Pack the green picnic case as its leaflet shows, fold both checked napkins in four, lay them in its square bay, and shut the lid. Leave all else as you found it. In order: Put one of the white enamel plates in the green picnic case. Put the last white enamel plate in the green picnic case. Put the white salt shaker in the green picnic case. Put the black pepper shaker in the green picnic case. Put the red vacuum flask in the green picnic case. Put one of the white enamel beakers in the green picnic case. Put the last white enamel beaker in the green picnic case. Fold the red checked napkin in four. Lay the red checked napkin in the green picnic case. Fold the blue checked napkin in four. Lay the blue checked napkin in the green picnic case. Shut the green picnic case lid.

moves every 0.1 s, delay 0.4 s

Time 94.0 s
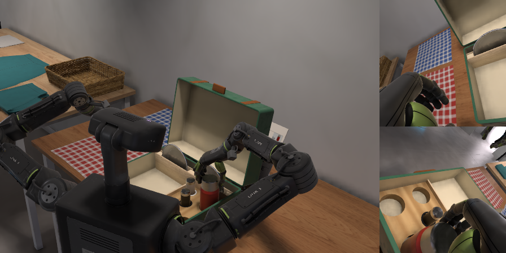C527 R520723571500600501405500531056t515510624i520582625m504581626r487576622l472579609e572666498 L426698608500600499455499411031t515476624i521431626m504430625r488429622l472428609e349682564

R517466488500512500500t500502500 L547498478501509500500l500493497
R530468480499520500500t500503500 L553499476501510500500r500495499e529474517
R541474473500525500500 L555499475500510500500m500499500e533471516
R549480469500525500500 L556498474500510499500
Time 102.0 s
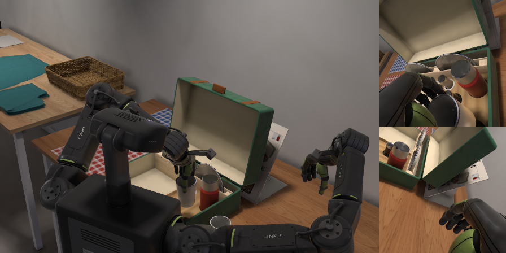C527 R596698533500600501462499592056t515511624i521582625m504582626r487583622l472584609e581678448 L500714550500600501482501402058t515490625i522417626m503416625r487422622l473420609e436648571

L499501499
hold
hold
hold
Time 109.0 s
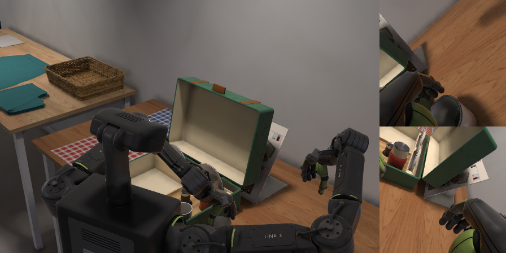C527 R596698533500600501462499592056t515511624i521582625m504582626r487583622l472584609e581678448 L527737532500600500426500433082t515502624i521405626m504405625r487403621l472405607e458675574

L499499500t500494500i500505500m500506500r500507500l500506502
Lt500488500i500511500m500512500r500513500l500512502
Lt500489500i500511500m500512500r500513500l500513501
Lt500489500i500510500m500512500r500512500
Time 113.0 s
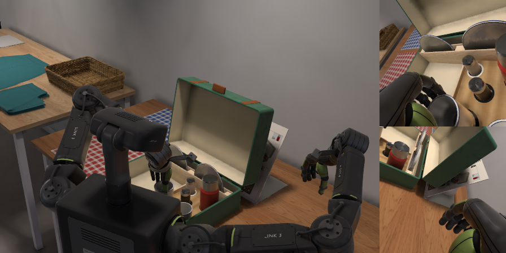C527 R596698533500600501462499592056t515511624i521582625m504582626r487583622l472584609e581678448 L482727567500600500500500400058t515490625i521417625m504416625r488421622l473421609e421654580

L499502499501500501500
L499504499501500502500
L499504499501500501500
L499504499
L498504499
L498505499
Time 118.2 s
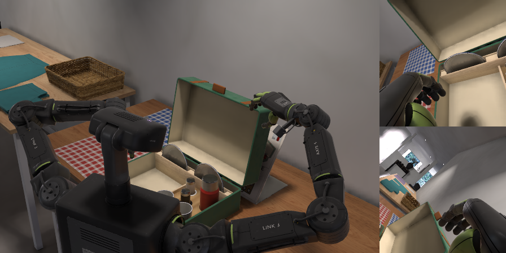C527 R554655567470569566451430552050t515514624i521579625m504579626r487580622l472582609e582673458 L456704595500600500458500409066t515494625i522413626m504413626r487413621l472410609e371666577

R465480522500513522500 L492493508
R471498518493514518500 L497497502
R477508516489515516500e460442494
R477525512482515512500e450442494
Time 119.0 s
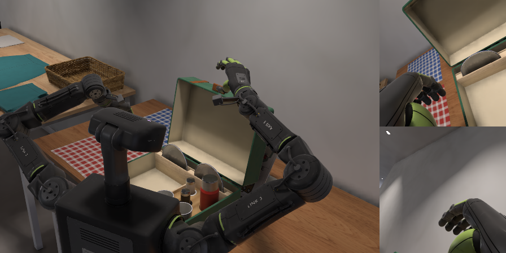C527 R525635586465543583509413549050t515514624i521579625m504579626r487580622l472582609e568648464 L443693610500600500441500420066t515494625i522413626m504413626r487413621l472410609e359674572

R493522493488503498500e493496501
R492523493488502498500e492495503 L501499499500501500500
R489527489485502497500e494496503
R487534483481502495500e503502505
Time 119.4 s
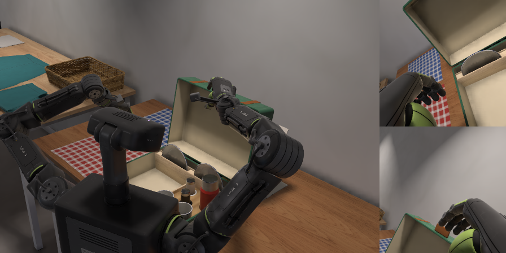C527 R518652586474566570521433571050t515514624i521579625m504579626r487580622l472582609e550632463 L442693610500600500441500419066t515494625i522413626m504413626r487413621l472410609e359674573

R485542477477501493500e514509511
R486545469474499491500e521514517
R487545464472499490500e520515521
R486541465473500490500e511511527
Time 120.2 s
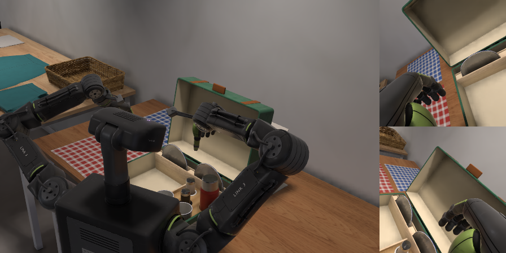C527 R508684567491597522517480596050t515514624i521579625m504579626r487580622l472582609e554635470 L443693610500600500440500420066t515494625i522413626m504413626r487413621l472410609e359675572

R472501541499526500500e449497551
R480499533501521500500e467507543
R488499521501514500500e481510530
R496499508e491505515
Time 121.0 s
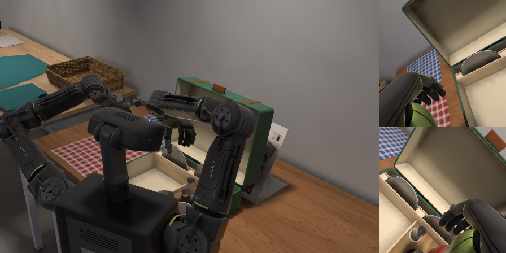C527 R491693581500600499560501580050t515514624i521579625m504579626r487580622l472582609e530633504 L442694610500600500440500420066t515494625i522413626m504413626r487413621l472410609e359674573

hold
hold
R501499498
R502499498 L502498498
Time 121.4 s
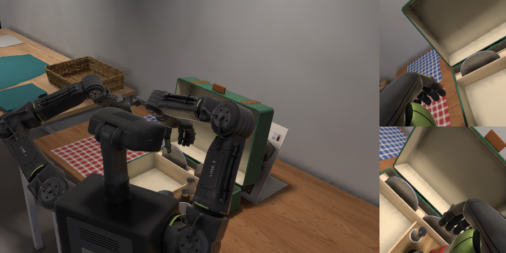C527 R490693581500600500560500580050t515514624i521579625m504579626r487580622l472582609e529633506 L443693610500600500440500420066t515494625i522413626m504413626r487413621l472410609e359674573

R503499498 L503498497
R503499498
hold
hold
hold
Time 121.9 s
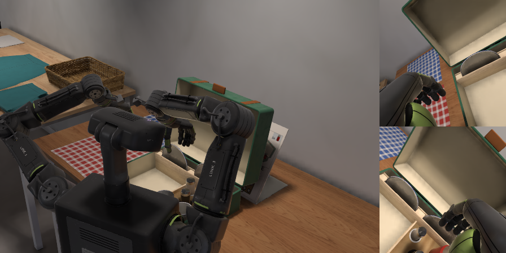C527 R491693581500600499560500580050t515514624i521579625m504579626r487580622l472582609e529633506 L443693610500600500440500420066t515494625i522413626m504413626r487413621l472410609e359674573

B501502499
B502508498
B504515497
B506522495
B508529493
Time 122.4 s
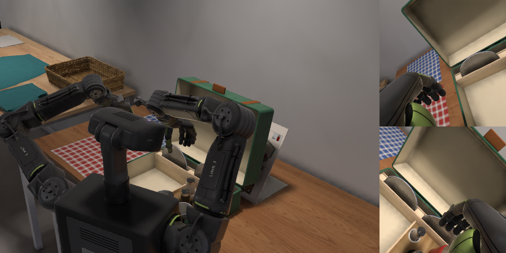C527 R491693581500600500560500580050t515514624i521579625m504579626r487580622l472582609e530633505 L443693609500600500440500420066t515494625i522413626m504413626r487413621l472410609e360674573

B509536491
B511542490
B512547489
B514551488
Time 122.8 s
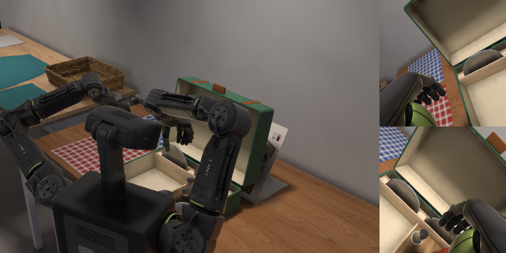C527 R488693584500600500560500580050t515514624i521579625m504579626r487580622l472582609e525633509 L440693613500600500439500421066t515494625i522413626m504413626r487413621l472410609e356674577

B515555487
B516558486
B516561485
B517563485
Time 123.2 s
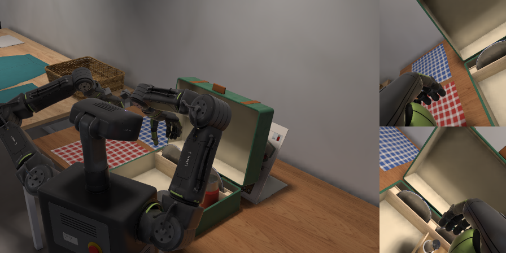C527 R478693595500600500563500578050t515514624i521579625m504579626r487580622l472582609e513633519 L431693625500600500437500422066t515494625i522413626m504413626r487413621l472410609e345674592

B517563485
B517563485
B517562485
B517561486
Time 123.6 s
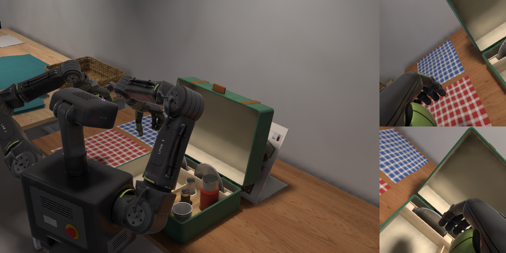C527 R463693611500600500566500575050t515514624i521579625m504579626r487580622l472582609e495633533 L418693644500600500434500425066t515494625i522413626m504413626r487413621l472410609e331674614

B516558486
B515554487
B513551488
B512546489
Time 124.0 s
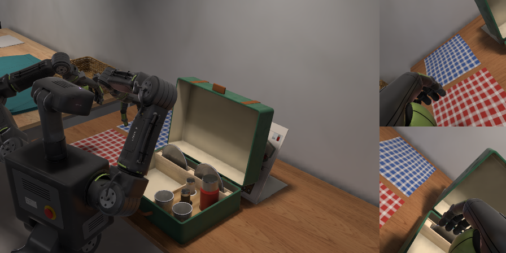C527 R448693630500600500569500572050t515514624i521579625m504579626r487580622l472582609e477633550 L404693664500600500431500428066t515494625i522413626m504413626r487413621l472410609e317674639

B511540490
B509534492
B507528493
B506521495
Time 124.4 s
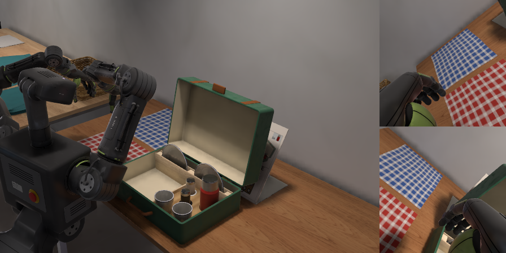C527 R436693647500600499572500569050t515514624i521579625m504579626r487580622l472582609e462633566 L393693683500600500428500431066t515494625i522413626m504413626r487413621l472410609e305674661

B504514497
B502507499
hold
hold
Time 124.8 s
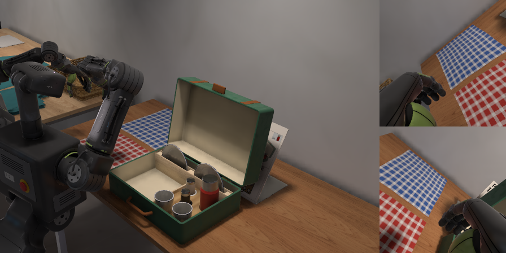C527 R429693657500600499574500568050t515514624i521579625m504579626r487580622l472582609e452633576 L387693694500600500426500433066t515494625i522413626m504413626r487413621l472410609e298674675

hold
hold
hold
hold
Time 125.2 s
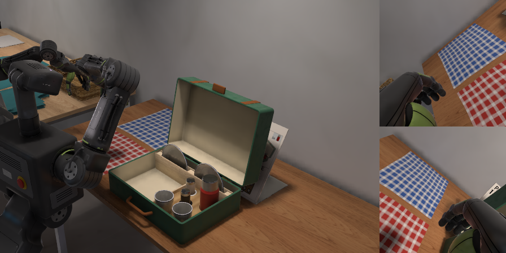C527 R427693661500600499574500567050t515514624i521579625m504579626r487580622l472582609e450633579 L385693698500600500426500433066t515494625i522413626m504413626r487413621l472410609e296674679

hold
hold
R500507498 L501507499t500496500i499505500m500505500r500505500l500504500
R500518497 L502517500
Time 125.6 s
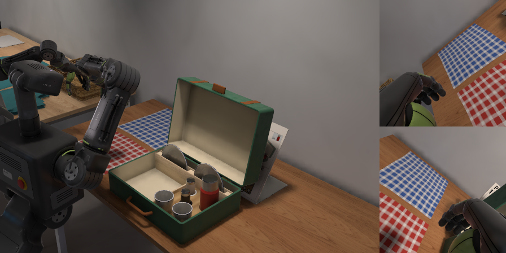C527 R427693661500600499574500567050t515514624i521579625m504579626r487580622l472582609e450633579 L385693698500600500426500433066t515494625i522413626m504413626r487413621l472410609e296674678

R501533497 L504532501t500496500i500505500m500505500r500505500l500504500
R502544496e502507510 L506543501t500496500i500504500m500504500r500504500l500504500
R501551495e500508514 L507551501t500496500
R501553494e506516519 L507553501t500498500
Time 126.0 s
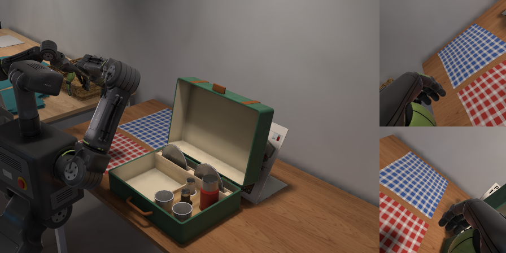C527 R427694661500600500574500567050t515514624i521579625m504579626r487580622l472582609e450633579 L385694698500600500426500433063t515493625i521414626m504414626r487414621l473412609e296675679

R501553494501501500500e512524524 L506553500t500491499i500505499m500503499
R502552495e516531526 L505551500t500496500i500502500m500502500
R501545497e515531525 L504545500t499501500i500499500m499500500
R500539498e513532522 L502538499
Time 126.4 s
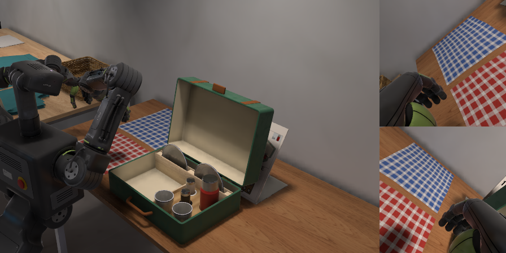C527 R427712660500600499574500567050t515514624i521579625m504579626r487580622l472582609e451636584 L387712699500600500426500433052t516487625i521420626m504420626r487420621l473418609e294681679

R500528498e509525516 L500527499501500500500m500499500
R500517498e507518510 L500517499t500501500
R500507498e504510505 L500507498
L500502498
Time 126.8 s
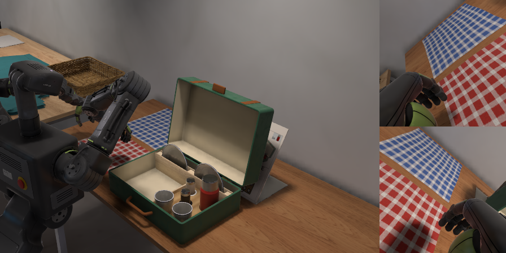C527 R428734658500600500575500567050t515514624i521579625m504579626r487580622l472582609e457648594 L390734700500600500426500433046t515483624i521422625m504422626r487420621l473418609e294687681

hold
hold
hold
hold
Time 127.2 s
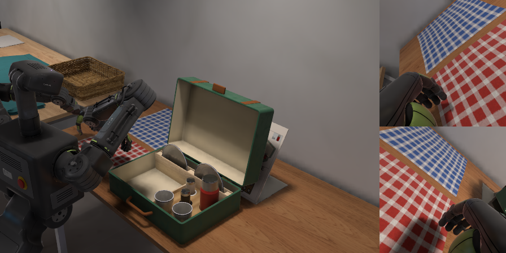C527 R427743658500600500575500567050t515514624i521579625m504579626r487580622l472582609e461656599 L390743700500600500426500433049t515486624i521421625m504421626r487420621l473418609e294689681

R500499500 L500498500
hold
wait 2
R500503498 L500503499
R500510499 L501510499
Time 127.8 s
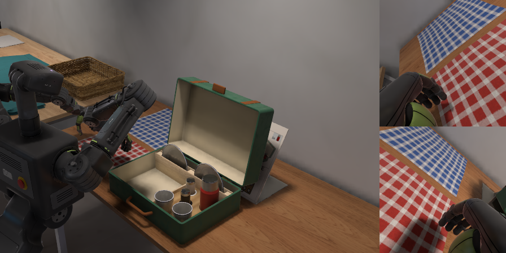C527 R428743658500600500575500567050t515514624i521579625m504579626r487580622l472582609e461657599 L390743700500600500425500433049t515486624i521421625m504421626r487420621l473418609e294690681

R500517499 L501517499
R501521500499500501500 L501520499500500501500
R501520500 L501520500
R501518499 L501518500
R500514498 L500514499
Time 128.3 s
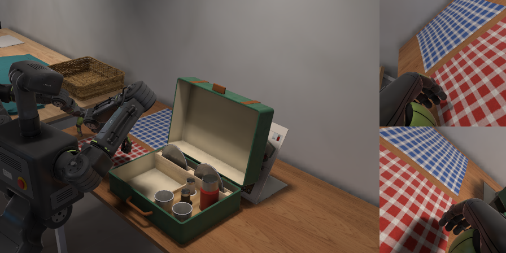C527 R427746658500600500575500567050t515514624i521579625m504579626r487580622l472582609e460658600 L390746700500600500425500433049t515486624i521421625m504421626r487420621l473418609e294690681

R500508499 L500508499500500500500
R500505498m500501500 L500503499
L500504499
R500503498 Lm500499500
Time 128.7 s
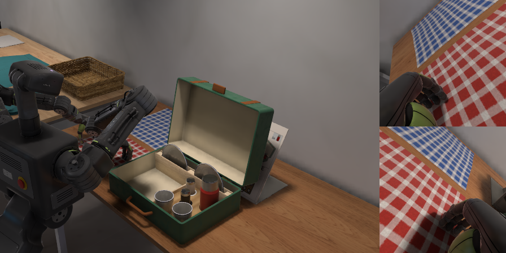C527 R428754659499600499575501567050t515514624i521579625m504579626r487580622l472582609e461664603 L390754700499600500425499433049t515486624i521421625m504421626r487420621l473418609e296693682

L500503499
hold
Rm501501501
Li501499500
hold
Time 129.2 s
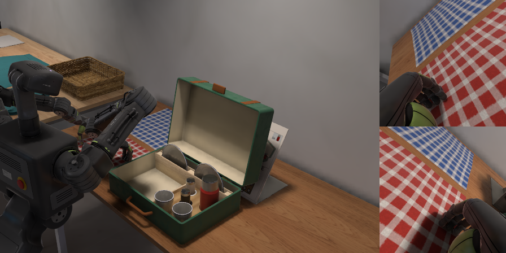C527 R428755659500600500575500566049t515514624i521579625m504579625r487580622l472582609e461665604 L390756700500600500425500433049t515486624i521421625m504421625r487420621l473418609e296693683

Li501499501
Lt501500500
R500503498500500500500m500502501
Li500498500
hold
Rm500502501
hold
Lt500501500i500498500
Rt499499500 Lt500501500
Lm500501500
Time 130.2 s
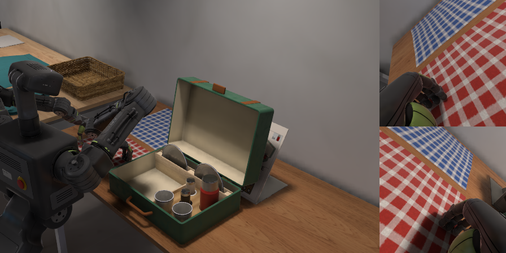C527 R428755659500600501575499566049t515515624i521579625m504579625r487580622l472582609e460664604 L390756700500600500425500433050t515486624i521421625m504420625r487420621l473418609e296693682

Rt500505500i500495500m500496501r500495500l500495500 Lt500495500i500504500m500505500r500505500l500504500
R500503499500499500500m500495500
Ri500495500r500495500l500495500 Li500505500m500505500r500505500l500504500
R500503498t500504500i500495500m500495500r500495500l500495500 Lt500496500m500505500r500505500l500504500
Rt500504500i500495500m500495500r500494500l500495500 Lt500496500i500505500m500505500r500505500l500504500
R501502498t500504500i500495500m500495500r500494500l500495500 Lt500496500m500505500r500504500l500504500
Rt500505500i500495500m500495500r500494500l500495500 Lt500495500i500504500m500505500r500504500l500504500
R501503499t500505500i500494500m500495500r500494500l500495500 Li500504500m500505500r500504500l500505500
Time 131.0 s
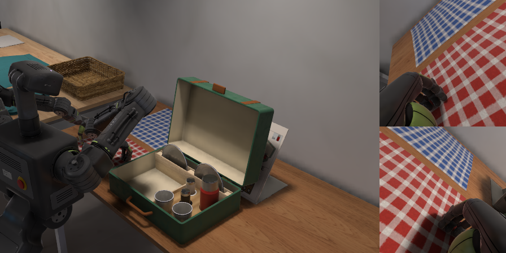C527 R428755659501600501574499567042t515517624i521575625m504575625r487575622l472577609e460664604 L390756700500600500425500433043t515483624i521424625m504425625r487425621l473422609e296693683

Rt500505500i500494500m500495500r500494500l500495500 L499502499t500495500i500504500m500505500r500504500l500505500
Rt500506500i500494500m500495500r500494500l500495500 Lt500495500i500504500m500505500r500504500l500505500
Rt500507500i500494500m500495500r500494500l500494500 L500503499t500495500i500504500m500505500r500504500l500505500
R501502499t500507500i500494500m500495500r500494500l501494500 L500503499t500494500i500504500m500505500r500504500l500505500
